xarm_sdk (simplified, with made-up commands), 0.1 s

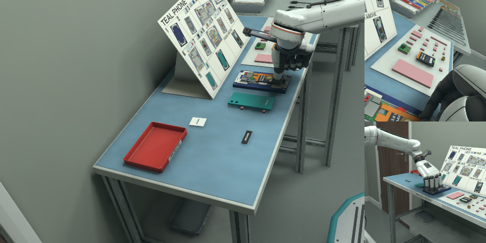R 538 -57 13, 17 -2 -99, -7 -100 0, 0, tips 24 55 155, 26 78 157, 9 61 101, -14 57 91, -30 55 81. Base. Camera 300 976 710, 41 -66 -63, -90 -41 -15
arm.set_servo_cartesian([538.1, -57.4, 12.7, 179.8, -9.6, -4.0])
arm.set_gripper_position(0)
arm.move_thumb(24.2, 54.6, 154.6)
arm.move_index(26.2, 77.9, 157.3)
arm.move_middle(9.1, 61.1, 101.1)
arm.move_ring(-13.9, 57.0, 90.5)
arm.move_little(-29.7, 55.5, 81.5)
base.move(0.0, 0.0, 0.0)

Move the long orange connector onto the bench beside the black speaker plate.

arm.set_servo_cartesian([538.6, -56.0, 13.2, 179.7, -9.6, -4.0])
arm.move_thumb(25.5, 61.5, 151.5)
arm.move_index(28.0, 70.1, 153.3)
arm.move_middle(9.2, 61.1, 96.1)
arm.move_ring(-13.9, 57.0, 86.5)
arm.move_little(-28.7, 56.5, 77.5)
base.move(-0.1, 0.2, 0.0)
